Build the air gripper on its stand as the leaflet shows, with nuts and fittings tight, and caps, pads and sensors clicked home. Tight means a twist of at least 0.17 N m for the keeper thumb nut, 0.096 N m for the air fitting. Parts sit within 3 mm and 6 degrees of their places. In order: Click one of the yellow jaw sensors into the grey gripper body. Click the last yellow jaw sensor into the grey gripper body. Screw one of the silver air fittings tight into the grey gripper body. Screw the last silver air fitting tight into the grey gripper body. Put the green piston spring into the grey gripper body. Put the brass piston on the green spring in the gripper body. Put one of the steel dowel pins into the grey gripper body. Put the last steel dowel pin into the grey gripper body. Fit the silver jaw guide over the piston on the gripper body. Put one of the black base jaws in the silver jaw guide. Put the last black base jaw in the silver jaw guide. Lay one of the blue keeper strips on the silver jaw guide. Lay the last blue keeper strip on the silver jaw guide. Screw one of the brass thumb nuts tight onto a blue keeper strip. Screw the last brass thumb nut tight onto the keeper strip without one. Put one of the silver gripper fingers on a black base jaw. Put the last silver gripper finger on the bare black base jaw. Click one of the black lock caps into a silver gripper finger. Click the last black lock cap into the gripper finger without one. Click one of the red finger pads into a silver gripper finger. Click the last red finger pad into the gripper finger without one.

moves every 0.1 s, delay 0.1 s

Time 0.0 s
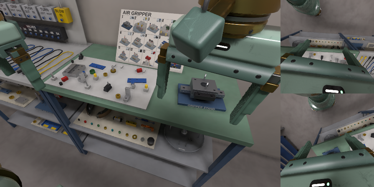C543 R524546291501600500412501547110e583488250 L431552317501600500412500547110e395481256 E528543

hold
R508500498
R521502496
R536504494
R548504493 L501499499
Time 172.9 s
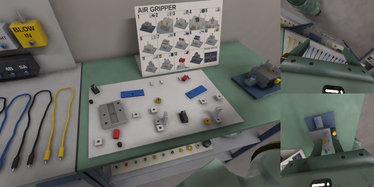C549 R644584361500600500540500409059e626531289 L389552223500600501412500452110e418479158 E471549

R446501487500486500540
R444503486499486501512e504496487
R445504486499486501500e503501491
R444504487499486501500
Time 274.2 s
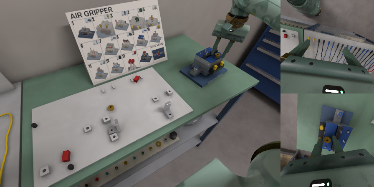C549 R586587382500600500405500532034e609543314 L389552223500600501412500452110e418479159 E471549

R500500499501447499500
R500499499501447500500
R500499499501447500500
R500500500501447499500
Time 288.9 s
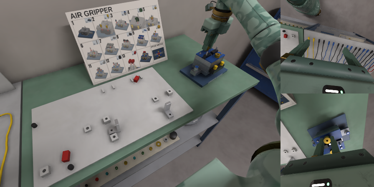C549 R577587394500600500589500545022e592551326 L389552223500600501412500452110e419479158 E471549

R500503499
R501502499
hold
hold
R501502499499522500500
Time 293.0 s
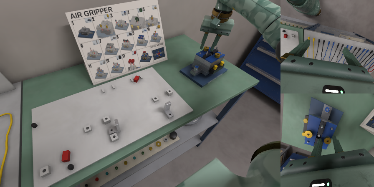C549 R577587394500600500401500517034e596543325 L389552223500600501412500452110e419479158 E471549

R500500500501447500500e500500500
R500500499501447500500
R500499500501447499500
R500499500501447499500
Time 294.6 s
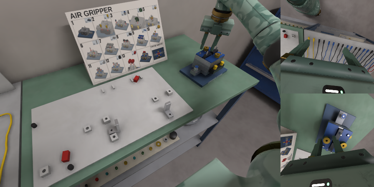C549 R577587394500600500599500483034e592550326 L389552223500600501412500452110e418479159 E471549

R499500500501451500500
R501500500501469500500
R500500500500488500500
hold
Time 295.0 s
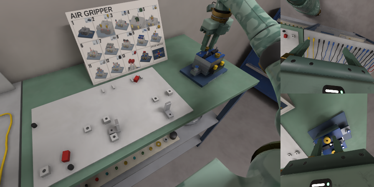C549 R577587394500600500592500540034e592551326 L389552223500600501412500452110e419479158 E471549

hold
hold
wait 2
R500498500500500500466
hold
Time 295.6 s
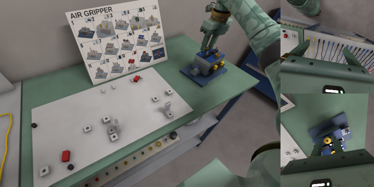C549 R577587394500600500592500540034e592551326 L389552223500600501412500452110e419479158 E471549

hold
hold
R500499500500504500500
R500499500500522500500
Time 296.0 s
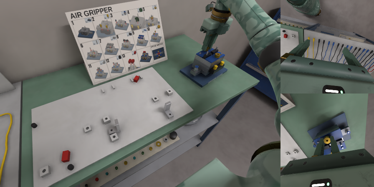C549 R577587394500600500592500539021e591551326 L389552223500600501412500452110e419479158 E471549

R500499500500542500500
R500499500499552501500
R500499500499553501500
R500499500499553501500
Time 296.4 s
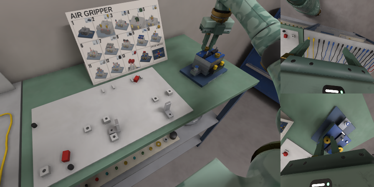C549 R577587394500600500598500479021e593549326 L389552223500600501412500452110e419479158 E471549

R500499500499552500500
R500499500499553500500
R500499500499553501500
R500499500499553501500
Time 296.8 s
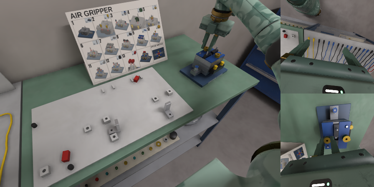C549 R577587394500600500546500411021e594547326 L389552223500600501412500452110e419479158 E471549

R500499500499553500500
R500499499499553500500
R500499499499553501500
R500499499499553501500
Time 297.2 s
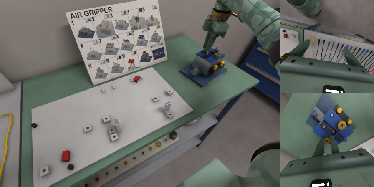C549 R577587394500600501479501402021e595545325 L389552223500600501412500452110e419479158 E471549

R500499499499553501500
R500499499498553501500
R500499499498554501500
R500499499499553501500
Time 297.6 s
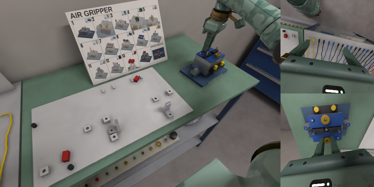C549 R577587394500600500416500446021e595544325 L389552223500600501412500452110e419479158 E471549

R500499499499553501500
R500499499499553501500
R500499499499553501500
R500499499499553502500
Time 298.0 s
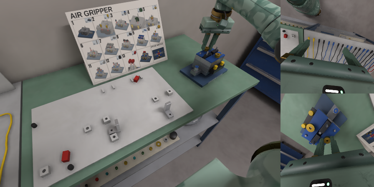C549 R577587394501600500402501522021e596542325 L389552223500600501412500452110e419479158 E471549

R499499499499553502500
R499499499499554501500
R499499499499550501500
R499499499500531501500
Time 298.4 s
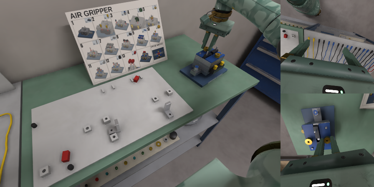C549 R577587394500600500447500585021e596541325 L389552223500600501412500452110e419479158 E471549

R499499499500511501513
hold
hold
hold
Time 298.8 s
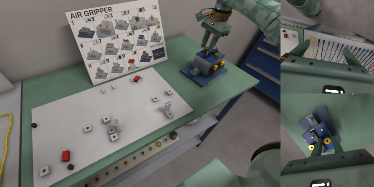C549 R577587394500600500463500593034e596540325 L389552223500600501412500452110e419479158 E471549

R501500500500496500500
R501499500500478499500
R500499499501459499500
R500500499501449500500
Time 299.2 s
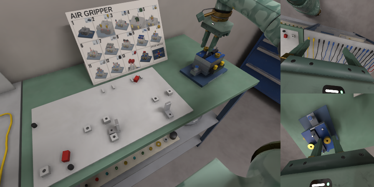C549 R577587394500600500444500583034e596541325 L389552223500600501412500452110e419479158 E471549

R501500500501448500500
R500500500501448499500
R500499500501447499500e499499501
R500500499501447499500
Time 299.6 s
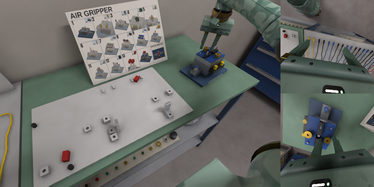C549 R577587394500600500402500519034e596542325 L389552223500600501412500452110e419479158 E471549

R500499499501448500500
R500500500501447500500
R500500500501447499500
R500500500501448499500
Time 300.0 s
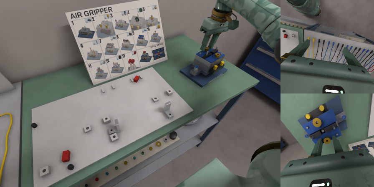C549 R577587394499600500417500444034e595544325 L389552223500600501412500452110e419479158 E471549

R500499500501448499500
R500499499501447500500
R500500499501447500500
R500500500501448499500
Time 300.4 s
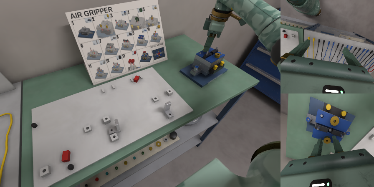C549 R577587394499600500481500402034e595546325 L389552223500600501412500452110e419479158 E471549

R500500500501448499500
R500499500501447499500
R501500499501447499500
R500500499501447500500
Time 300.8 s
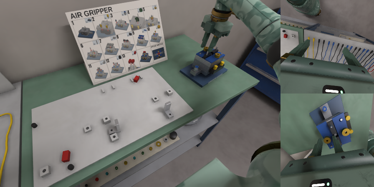C549 R577587394500600500564500423034e594548326 L389552223500600501412500452110e419479158 E471549

R500500500501447500500
R500499500501448500500
R500500500501448499500
R500500500501447499500
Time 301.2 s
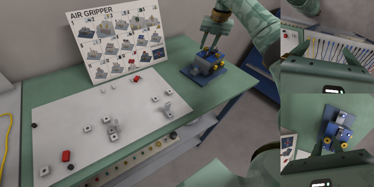C549 R577587394500600500598500480034e592550326 L389552223500600501412500452110e419479158 E471549

R500500499501450500500
R501499499501469500500
hold
R500500500500499500500
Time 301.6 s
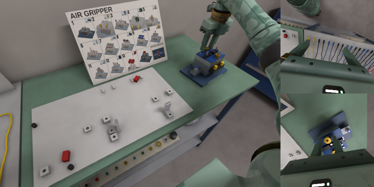C549 R577587394500600500593500537034e592551326 L389552223500600501412500452110e419479158 E471549

R500500500
hold
hold
R500499499500500500466
